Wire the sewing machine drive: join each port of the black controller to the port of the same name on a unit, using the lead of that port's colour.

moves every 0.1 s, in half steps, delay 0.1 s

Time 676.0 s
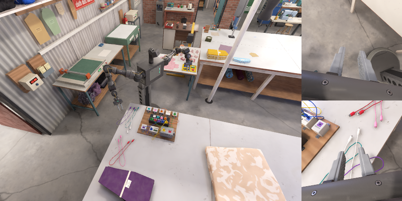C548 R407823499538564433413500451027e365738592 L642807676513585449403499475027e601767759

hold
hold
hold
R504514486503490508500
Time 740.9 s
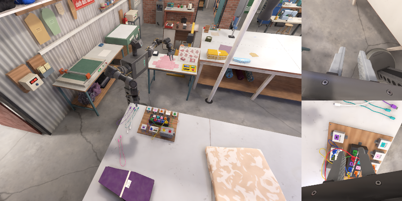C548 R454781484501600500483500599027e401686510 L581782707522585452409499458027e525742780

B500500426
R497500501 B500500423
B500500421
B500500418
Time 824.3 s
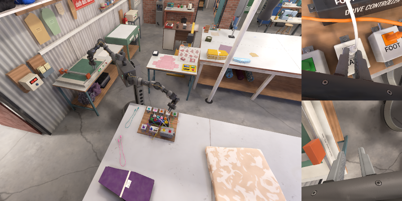C548 R257828723500600499596500473027e304733759 L556862518459581459429500571013e520789571

L496516498
hold
hold
hold
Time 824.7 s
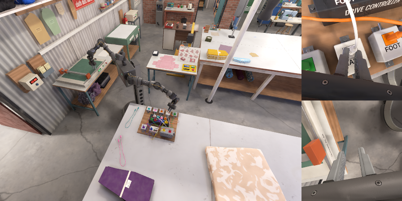C548 R257828723500600499596500473027e303733759 L556862518459581457429501570013e520789571

L497506496
L497498496
L496496498
hold
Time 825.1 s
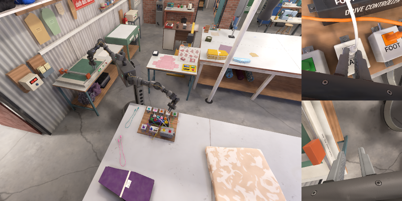C548 R258828723500600499596500473027e304733759 L556862518459581459429500571013e520789571

hold
hold
L498498499500500500514
L500496500
L506480507
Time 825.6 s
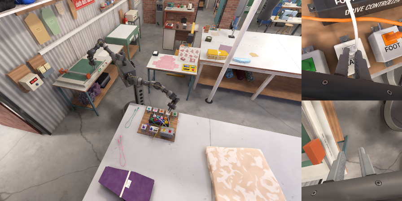C548 R258828723500600499596500473027e304733759 L556862518459582459429500571013e520788571

L515458516
L520424523
L514400522502500501500e495438502
L482388509510498502500
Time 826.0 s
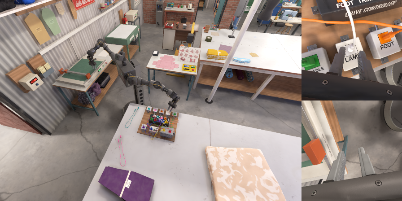C548 R257828723500600499596500473027e304733759 L558854520459582459429500571027e520784572

L443394489519496502500
L404418474530494503500e481408502
L379442467539494503500e481414511
L367460468542494500500e479418512
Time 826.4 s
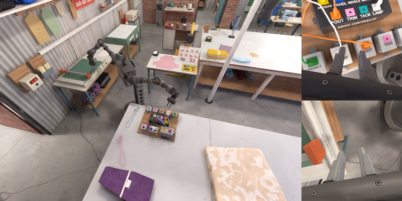C548 R257828723500600499596500473027e303733759 L550834519459585468427491568027e518767572

L363470472546494497500e470422497
L358482481545494493500e463430476
L353492488548496487500e454436456
L353504497550498484500e448446442
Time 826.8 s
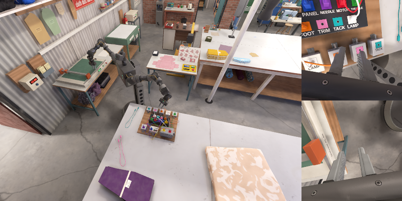C548 R257828723500600499596500473027e303733759 L524828514462592492424474559027e512751572

L355514507550498479500e439456427
L361528518550498475500e432466419
L365538529548498470500e422474408
L371548538548498465500e418490401
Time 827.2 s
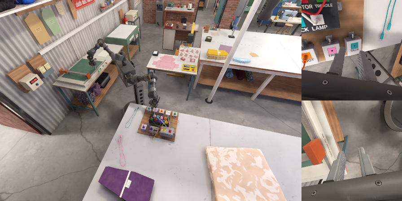C548 R257828723500600499596500473027e303733759 L496830515476594524419467548027e501742558

L376554547547500462500e407506392
L381558559547500458500e397520387
L389558567546502455500e398546388
L400556574541504455500e415580395
